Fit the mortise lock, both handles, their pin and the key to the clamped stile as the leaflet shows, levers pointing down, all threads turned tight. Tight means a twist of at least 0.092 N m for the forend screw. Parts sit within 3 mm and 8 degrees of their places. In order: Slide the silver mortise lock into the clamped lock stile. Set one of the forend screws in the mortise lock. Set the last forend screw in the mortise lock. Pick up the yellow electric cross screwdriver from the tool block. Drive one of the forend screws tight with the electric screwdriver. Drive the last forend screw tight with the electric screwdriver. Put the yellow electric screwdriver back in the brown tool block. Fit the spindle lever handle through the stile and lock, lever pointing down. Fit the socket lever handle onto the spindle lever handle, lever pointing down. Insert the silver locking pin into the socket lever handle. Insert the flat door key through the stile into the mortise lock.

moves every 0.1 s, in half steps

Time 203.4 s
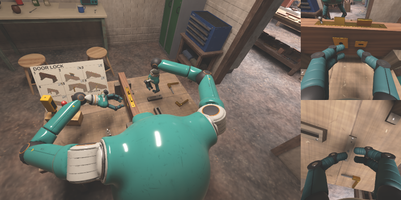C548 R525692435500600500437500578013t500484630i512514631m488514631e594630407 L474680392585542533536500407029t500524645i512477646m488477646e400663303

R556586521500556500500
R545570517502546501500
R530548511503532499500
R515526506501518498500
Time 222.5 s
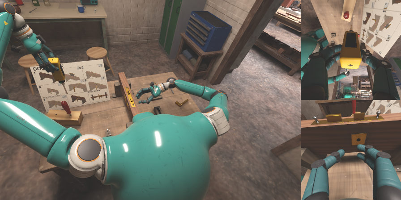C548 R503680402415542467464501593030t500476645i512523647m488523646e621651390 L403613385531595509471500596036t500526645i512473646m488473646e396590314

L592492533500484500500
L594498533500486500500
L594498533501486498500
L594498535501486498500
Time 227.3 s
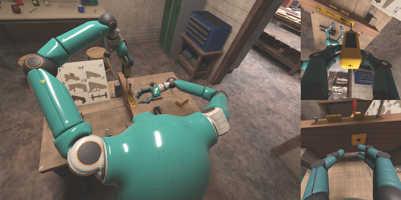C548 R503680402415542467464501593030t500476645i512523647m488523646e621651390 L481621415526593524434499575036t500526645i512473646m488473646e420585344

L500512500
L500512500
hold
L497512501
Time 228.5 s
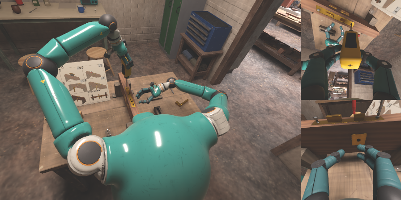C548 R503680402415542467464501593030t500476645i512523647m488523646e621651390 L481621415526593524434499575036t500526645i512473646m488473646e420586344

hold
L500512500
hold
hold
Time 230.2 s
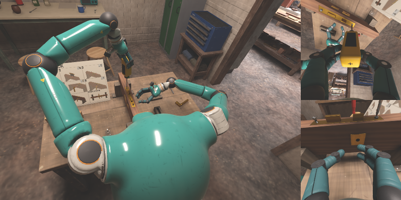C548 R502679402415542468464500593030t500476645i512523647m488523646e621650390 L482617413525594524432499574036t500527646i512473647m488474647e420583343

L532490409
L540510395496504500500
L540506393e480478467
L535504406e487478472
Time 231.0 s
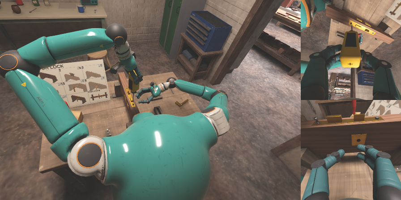C548 R503679402415542468464500593030t500476645i512523647m488523646e621650390 L494616381525594523434500575036t500527645i512473647m488474647e415576333

hold
L498504499496500500500
L499510497494500500500
L501512498
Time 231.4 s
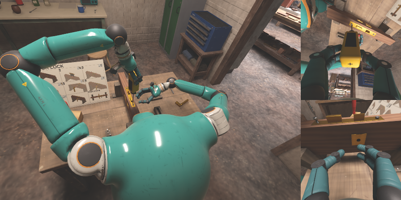C548 R503679402415542467464501593030t500476645i512523647m488523646e621651390 L494618381525595520434502575036t500527645i512473647m488474647e415577333

L500510500
L498508499
L498510499
L500514500
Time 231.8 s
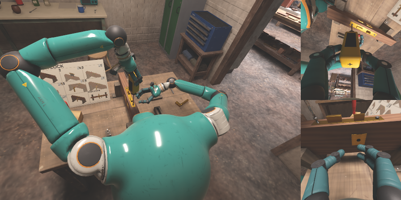C548 R503679402415542468464500593030t500476645i512523647m488523646e621651390 L494618381526594520434502575036t500526645i512473647m488474647e414577333

L499516502
L497516501
L497516501
L498516499
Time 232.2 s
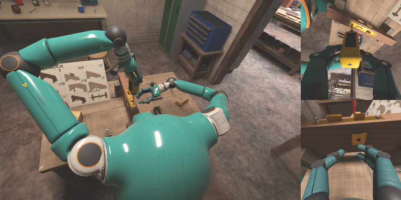C548 R503680402415542467464501593030t500476645i512523647m488523646e621651390 L494619381526594521434502575036t500526645i512472647m488474646e414578333

hold
L498516499
hold
hold
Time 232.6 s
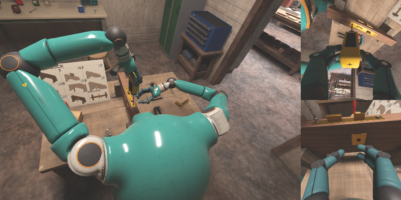C548 R503680402415542467464501593030t500476645i512523647m488523646e621651390 L494619381526594521434502575036t500526645i512472647m488474646e414578333

L499516502
hold
hold
L498514499
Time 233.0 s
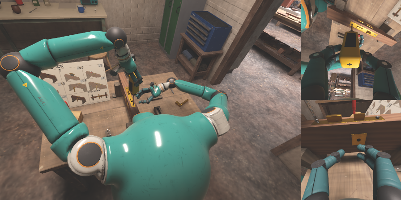C548 R503680402415542467464501593030t500476645i512523647m488523646e621651390 L494620381526594520434502575036t500526645i512472647m488474646e414578334

L498514499
hold
hold
L499514502
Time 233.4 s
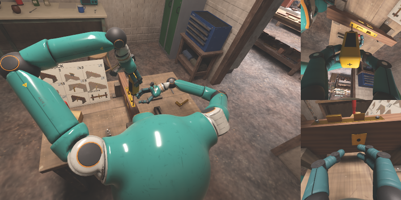C548 R503680402415542467464501593030t500476645i512523647m488523646e621651390 L494620381526594520434502575036t500526645i512472647m488474646e414578334

hold
hold
L498514499
hold
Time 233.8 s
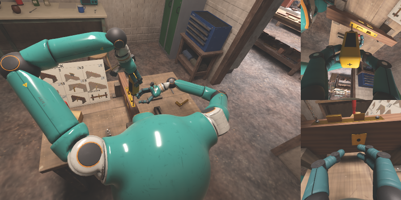C548 R503680402415542467464501593030t500476645i512523647m488523646e621651390 L494620381526594520434502575036t500526645i512472647m488474646e414578334

hold
hold
hold
L500510500
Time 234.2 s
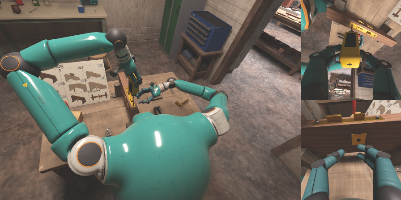C548 R503680402415542467464501593030t500476645i512523647m488523646e621651390 L494621381526594520433502575036t500526645i512472647m488474646e414578334

L500512500
hold
hold
hold
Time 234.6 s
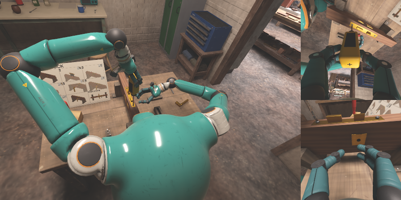C548 R503679402415542467464500593030t500476645i512523647m488523646e621651390 L494621381526594521433502574036t500526645i512472647m488474646e414578334

L498514499t500477491i500522493
hold
hold
L500514500
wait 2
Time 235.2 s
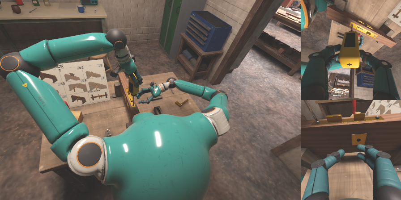C548 R503680402415542467464501593030t500476645i512523647m488523646e621651390 L494621381526594521432503573036t500525645i512471647m488474646e414578334

hold
hold
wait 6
L498500499
L498484499499502502500
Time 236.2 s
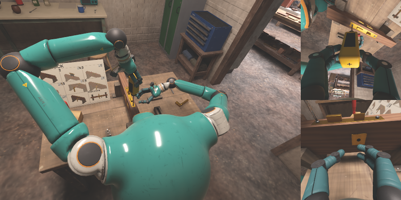C548 R503680402415542467464501593030t500476645i512523647m488523646e621651390 L494621381526595520432503573036t500526645i512471647m488474647e414578334

L500472500
L500460500
L500460500503502499500
Lt500475491i500521494
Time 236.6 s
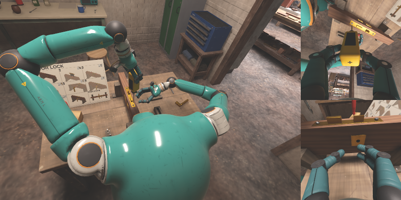C548 R503679402415542468464500593030t500476645i512523647m488523646e621650390 L494614381526594521432502573036t500526645i512472647m488474647e415576333

hold
hold
hold
hold
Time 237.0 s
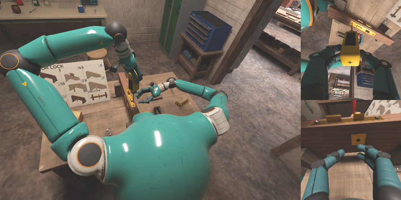C548 R502679402415542467464500593030t500476645i512523647m488523646e621651390 L494615381526595520432502573036t500526645i512472647m488474647e415576333

L501500498
L501502498
hold
hold
hold
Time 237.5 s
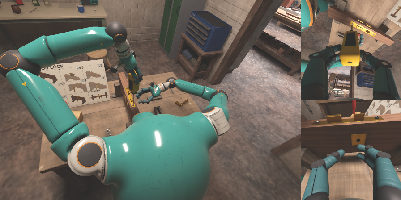C548 R503679402415542467464500593030t500476645i512523647m488523646e621651390 L494615381525595520432502574036t500526645i512472647m488474647e415576333

R510502512501500496500t500495500i500504500m500505500 L471492498500504500500
R522504526504500491500i500505500 L441486497500508500500
R535506539508502486500 L417482499500510500500
R544510547509502482500 L407480497499512502500
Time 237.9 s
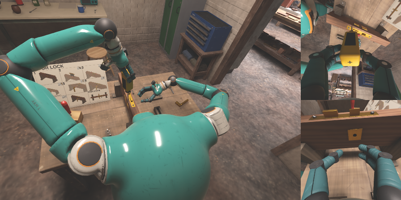C548 R507681407418548469465500594039t500471645i512527647m488527646e622647391 L484613380526595519436502577036t500526645i512472647m488474647e409579328

R552512554510502478500 L403478497499514502500
R553512557508502478500 L403476497499514502500
R553512558508502478500 L403478497499514502500
R555512559511502476500 L403480497499514502500
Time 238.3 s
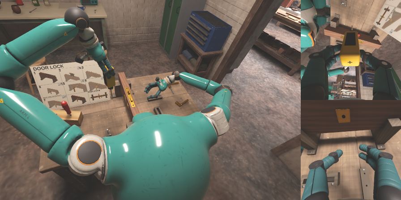C548 R518684419426563475466499594040t500471645i512528647m488528646e623641392 L462608379527595516444502583036t500526645i512472647m488474647e401583318

R553512557511502476500 L403484497499514502500
R555512557511502476500 L401486497499514502500e481510465
R555512557511502476500 L401488497499514502500e486506469
R553512557511502476500 L401492497499514502500
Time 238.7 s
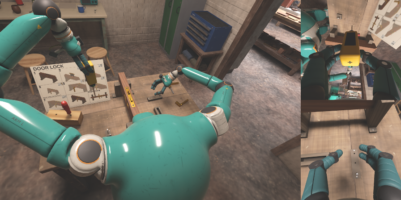C548 R530687432438576482468496594040t500471645i512528647m488528646e623636394 L441606378528595513453502588036t500526645i512472647m488474647e397585310

R553512558508504478500e489476513 L401496497499514502500
R553514558508504478500 L398498498499514502500
R553512558511502476500 L400498499500514500500
R553514557511502476500 L401498497500514500500e499498497
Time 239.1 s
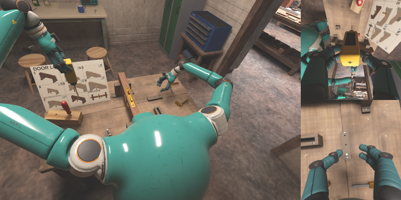C548 R540689444449585488469495595040t500471645i512528647m488528646e620632396 L421605378529595510462502592036t500526645i512472647m488474647e395588308

R553514557511502476500 L403502497499514502500e503490497
R553514557511502476500 L404508498499514502500e506488500
R553514557511502476500 L406524499500516500500e503498508
R552512556511502476500 L415540500500516500500e500510511
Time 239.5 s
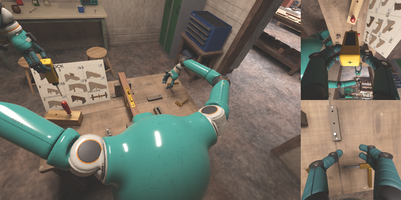C548 R552693457465593496469492595040t500471645i512528647m488528646e616630399 L400607377530595506472503596036t500526645i512472647m488474647e395586308

R553514557511502476500 L427564500499516502500
R553514558511502476500 L444578500499516502500
R555514559511504476500 L457588501500516500500
R552514556511504476500 L466590500500514500500
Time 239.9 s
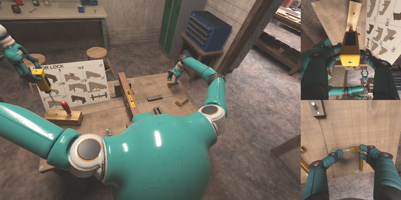C548 R565696472483598506470489595040t500471645i512528647m488528646e610630402 L385624376531595502485503599036t500526645i512472647m488474647e393593309

R550512553510502478500 L467594498500512500500
R544510547510502480500 L468590499500512500500
R535510537508502484500 L474578501500512500500
R524508526506500489500 L482558502502510501500
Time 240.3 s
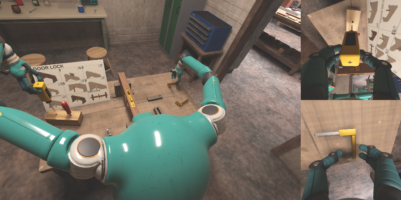C548 R574698482497599512470487594040t500471645i512528647m488528646e602631405 L378644376531595498495503600036t500526645i512472647m488474647e391601310

R514504514502500494500 L492530499
hold
hold
hold
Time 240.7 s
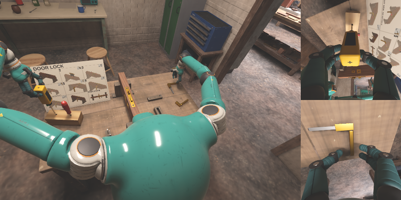C548 R576699484499599513469487594040t500471645i512528647m488528646e600631406 L377648376531595499497503600036t500526645i512472647m488474647e391602310

L499498502
hold
L500502500
L502510501499500497500
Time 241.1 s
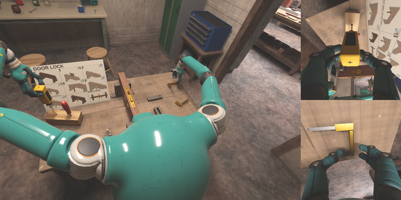C548 R576699484499599513469487594040t500471645i512528647m488528646e600631406 L377648376530595499497503600036t500526645i512472647m488474647e391603310

L502516501
L499516502
L500512500
L501512498
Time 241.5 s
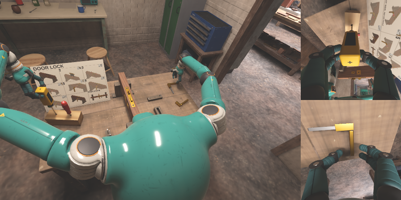C548 R576699484499599513469487594040t500471645i512528647m488528646e600631406 L377652376532595498497503600036t500526645i512472647m488474647e391604310

L501508498
hold
hold
L500518500
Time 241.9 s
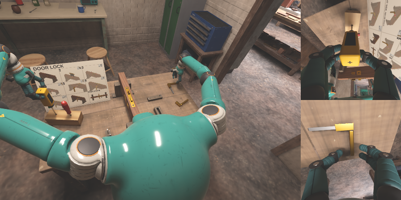C548 R576699484499599513469487594040t500471645i512528647m488528646e600631406 L377653376532595498497503600036t500526645i512472647m488474647e390605310

L500534500
L498550499
R497502503501500498500 L498566499
R494500504 L497574497
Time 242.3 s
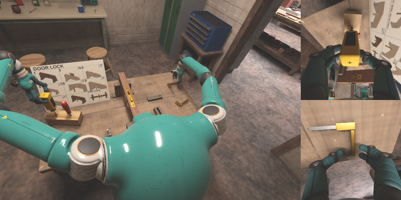C548 R576701484500599513469488594040t500471645i512528647m488528646e599632406 L377663376532595497497504600036t500526645i512472647m488473646e390608310

L498524499
L501510496
L503514499
L499510502
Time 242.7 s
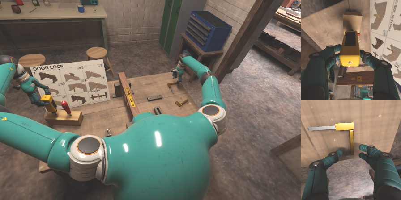C548 R576699484500599514469487594040t500471645i512528647m488528646e600631406 L377666376531595498497503600036t500526645i512472647m488474646e389610309

hold
hold
hold
L501502498t500482494i500516496m500515496
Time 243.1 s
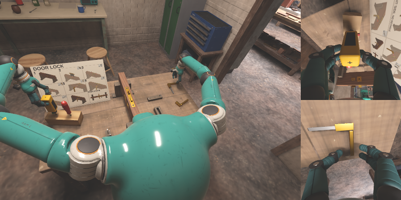C548 R576699484500599514469487594040t500471645i512528647m488528646e600631406 L377666376531595498497503600036t500526645i512472647m488473646e389610309

Lt500494498i500506499m500505499
Lt500501500i500499500m500499500
Lt500502500i500498500m500498500
Lt500502500i500497500m500497500
Lt500503500i500496500m500496500
L500500500t500512500i500490500m500490500
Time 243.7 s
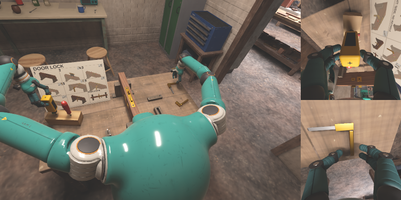C548 R576699484500599514469487594040t500471645i512528647m488528646e600631406 L377667376531595498497503600042t500529645i512469647m488471647e389610309

Li500492500
Lt500508500i500495500
hold
hold
hold
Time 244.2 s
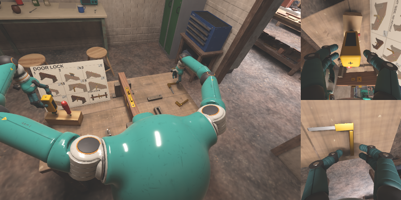C548 R576699484500599514469487594040t500471645i512528647m488528646e600631406 L377667376531595498497503600061t500540645i512461647m488462647e389610309

L500496500
L500476500
L500454500
L504440501
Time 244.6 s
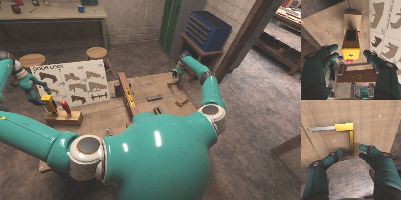C548 R576699484500599514469487594040t500471645i512528647m488528646e600631406 L377662376532595498497503600061t500540645i512461647m488462646e390608309

L513438505503504499500
L543450512510518497500e503474493
L574468519517530494500
L597480526524538492500
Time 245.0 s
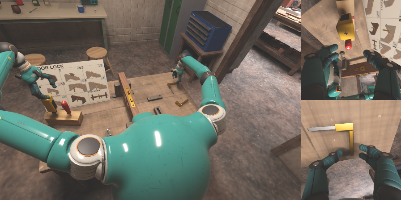C548 R576699484500599514469487594040t500471645i512528647m488528646e600631406 L388650380534594502512494599062t500540645i512461647m488462646e390603307

L609486528527542491500
L613488530529544492500
L612490532529544492500
L610490531527544491500
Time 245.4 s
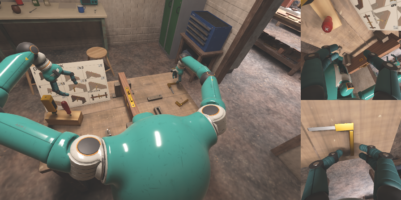C548 R576699484500599514469487594040t500471645i512528647m488528646e600631406 L413648387541591509542473586062t500540645i512461647m488461646e390604306

L612488532528544489500
L612488532528544489500e508506529
L612490532528544489500
L610488531529544492500
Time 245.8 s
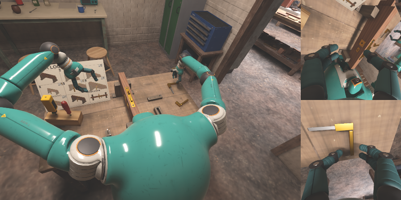C548 R576699484500599514469487594040t500471645i512528647m488528646e600631405 L434645393549586512563456564062t500540645i512461647m488461646e391606313

L604490531527540491500
L586492526522534491500
L562494517517524494500
L531496508510512497500
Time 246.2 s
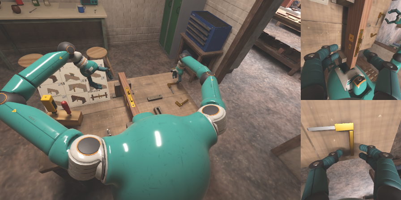C548 R576699484500599514469487594040t500471645i512528647m488528646e600631405 L453644398556582512573444538062t500540645i512461647m488461646e394609322

L510498502503504499500
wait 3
L500500500
hold
L499498502
hold
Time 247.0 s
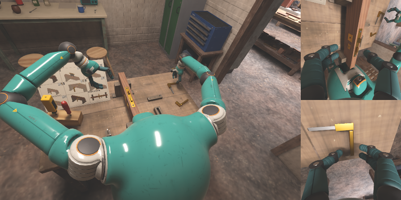C548 R576699484500599514469487594040t500471645i512528647m488528646e600631405 L454643399557581512574443536062t500540645i512461647m488461646e395609322

hold
hold
R496516505
R492530510
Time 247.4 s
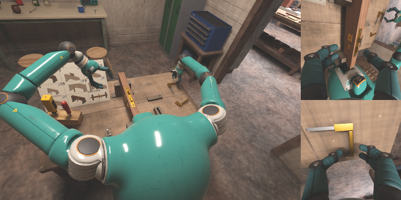C548 R575701485500599514469487594040t500471645i512528647m488528646e598631406 L454643399557581512574443536062t500540645i512461647m488461646e395609323

R490536509502498501500
R493530506
R499526504
R499524502
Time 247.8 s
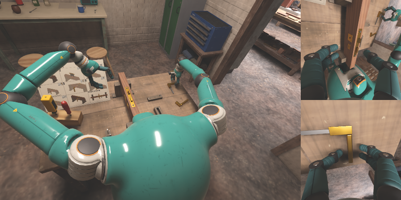C548 R574707486499599515469486594040t500471645i512528647m488528646e593635406 L454643399557581512574443536062t500540645i512461647m488461646e395609323

R500524500
R500522500
R500512500
hold
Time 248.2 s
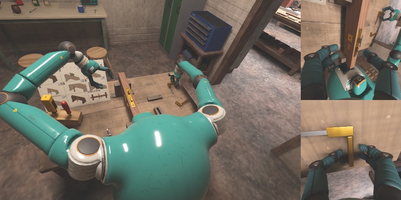C548 R574711486499599515469486594040t500471645i512528647m488528646e591638406 L454643399557581512574443536062t500540645i512461647m488461646e395609323

hold
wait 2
Rt500504500i500495500m500495500
hold
Rt500504500i500495500m500495500
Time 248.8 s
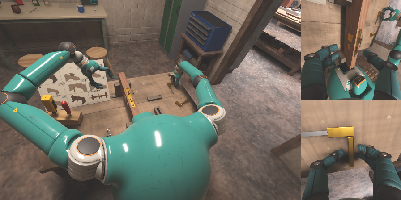C548 R574711486499599514468486594033t500474645i512524647m488524646e591638406 L454643399557581512574443536062t500540645i512461647m488461646e395609323

Rt500504500i500495500m500495500
R502500501t500504500i500495500m500495500
Rt500504500i500495500m500495500
Rt500504500i500495500m500495500
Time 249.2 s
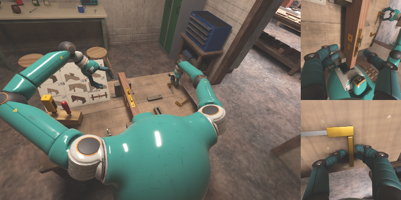C548 R574711486499599515469486594023t500479645i512519647m488519646e591638406 L454643399557581512574443536062t500540645i512461647m488461646e395609323

Rt500504500i500495500m500495500
Rt500504500i500495500m500495500
Rt500504500i500495500m500495500
Rt500504500i500495500m500495500
